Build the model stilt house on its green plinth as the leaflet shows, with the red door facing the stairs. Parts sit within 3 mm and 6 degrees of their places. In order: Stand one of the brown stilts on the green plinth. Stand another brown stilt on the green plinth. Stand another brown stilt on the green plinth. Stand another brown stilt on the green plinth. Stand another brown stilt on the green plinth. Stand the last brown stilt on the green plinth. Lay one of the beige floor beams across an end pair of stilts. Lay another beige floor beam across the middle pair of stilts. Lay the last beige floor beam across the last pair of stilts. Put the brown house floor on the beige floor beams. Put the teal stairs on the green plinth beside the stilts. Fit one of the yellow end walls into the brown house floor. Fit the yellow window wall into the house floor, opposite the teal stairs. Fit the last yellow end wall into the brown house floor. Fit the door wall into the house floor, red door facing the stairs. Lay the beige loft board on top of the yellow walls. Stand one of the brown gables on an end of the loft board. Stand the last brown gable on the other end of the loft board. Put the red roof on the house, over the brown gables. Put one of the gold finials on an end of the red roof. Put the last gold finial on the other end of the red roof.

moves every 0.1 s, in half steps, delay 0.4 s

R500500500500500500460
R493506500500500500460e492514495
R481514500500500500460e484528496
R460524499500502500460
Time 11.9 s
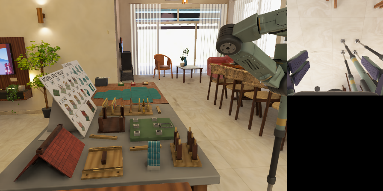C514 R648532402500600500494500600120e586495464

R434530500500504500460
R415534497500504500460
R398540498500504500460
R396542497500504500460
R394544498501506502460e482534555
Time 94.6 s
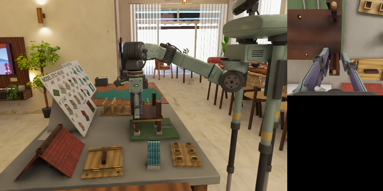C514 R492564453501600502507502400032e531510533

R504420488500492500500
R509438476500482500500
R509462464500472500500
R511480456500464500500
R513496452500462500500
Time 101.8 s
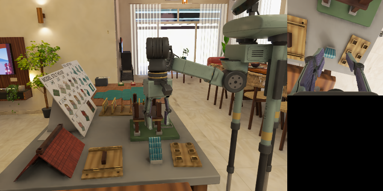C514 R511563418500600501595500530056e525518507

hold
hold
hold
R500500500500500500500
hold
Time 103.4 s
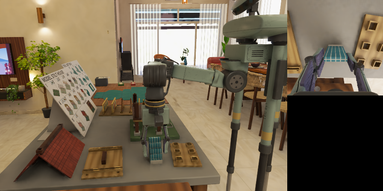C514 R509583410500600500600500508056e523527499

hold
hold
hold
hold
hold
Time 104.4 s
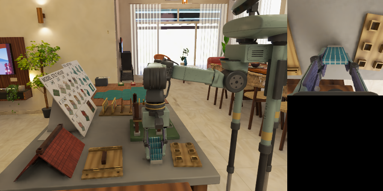C514 R509584409500600500600500508039e523527499

R498498501
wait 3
R503484512500492500500
R506466526500482500500
R510450543500472500500
R513442553500466500500
R513432557500462500500
R515428556502460499500
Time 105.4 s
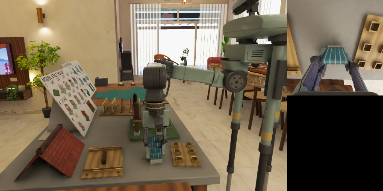C514 R509583410500600500599500511039e523527500

R513424557502458499500
R513424557502460499500
R514424559502460499500
R514428559502460499500
R514432559502460499500
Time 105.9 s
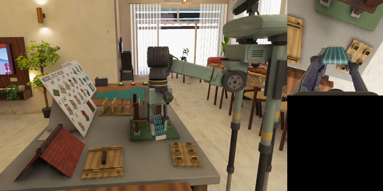C514 R512567424499600499591501541039e524519513

R513442557502460499500e517476544
R512456556502460499500e522472548
R513468557502460499500e519484547
R514480559502460499500
R513492557502462499500e517502553
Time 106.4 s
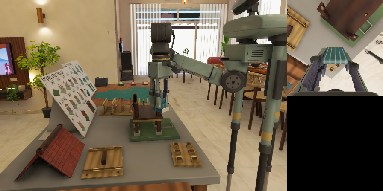C514 R516547440499600500570501571039e528513525

R513504557502462499500e522496557
R513512557500460500500e523504558
R513522557499460498500e527504561
R513528557501460497500e526510559
R514534555502462499500e524516556
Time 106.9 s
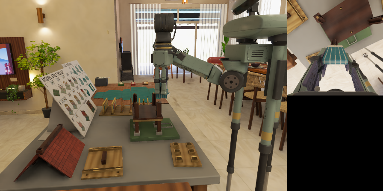C514 R520540455500600500540500592039e533510538

R512540547500468500500e529512553
R508550533500478500500e522514541
R505554516502488499500e506520522
R500562504
R498570501500500500500
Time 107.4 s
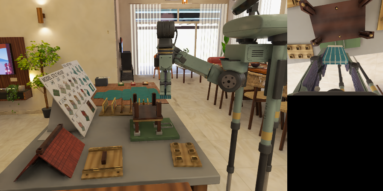C514 R524546470500600500505500600039e540512554

R500572500
R502574499
R500562500
R500550500
R501526502
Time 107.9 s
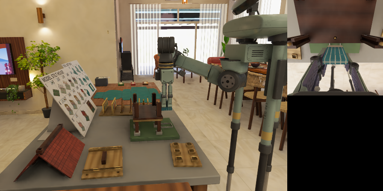C514 R524562474500600501494499600039e542518561

R500508500
hold
hold
R503506501501500502500
R503514501499498503500
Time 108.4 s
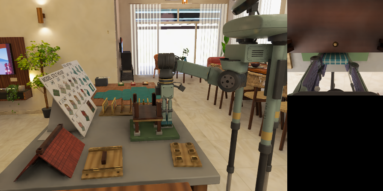C514 R525577474500600500494500600039e541526563

R502518499
R500516500500500500500
R500510500
R500504500
hold
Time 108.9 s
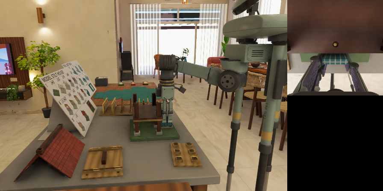C514 R525579474499600500493500600039e541526563

hold
R500502500500500500515
hold
hold
hold
hold
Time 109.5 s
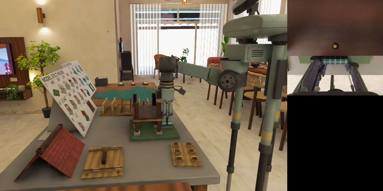C514 R525580475499600500493500600039e541527563

hold
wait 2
R500474500
R500446500
R500430500
R500424500
